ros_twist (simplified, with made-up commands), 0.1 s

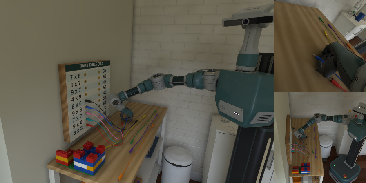R 459 -523 -5, 2 -24 -97, -100 -8 -1, 2, tips 18 33 106, 18 58 108, 6 43 74, -10 40 66, -21 39 59. Base. Camera 667 543 511, -24 -93 -26, -97 24 5

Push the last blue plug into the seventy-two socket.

twist: {linear: {x: 0.000, y: 0.000, z: 0.000}, angular: {x: 0.00, y: 0.00, z: 0.00}}
gripper: {position: 0.000}
thumb: {thumb_x: 0.000, thumb_y: 0.009, thumb_z: -0.004}
index: {index_x: 0.000, index_y: 0.000, index_z: 0.000}
middle: {middle_x: 0.000, middle_y: 0.000, middle_z: 0.000}
ring: {ring_x: 0.000, ring_y: 0.000, ring_z: 0.000}
little: {little_x: 0.000, little_y: 0.000, little_z: 0.000}
cmd_vel: {linear: {x: 0.000, y: 0.000}, angular: {z: 0.00}}
